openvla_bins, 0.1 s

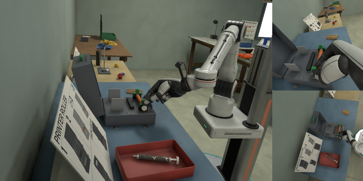R 45 49 1020, -79 61 7, -16 -31 94, 0, tips 24 51 176, 23 77 178, 9 64 89, -15 61 80, -31 59 72. Camera 527, 7 -93 -37

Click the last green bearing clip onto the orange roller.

129 126 127 128 128 128 0 127 114 134 125 142 135 128 128 128 128 128 128 128 128 128
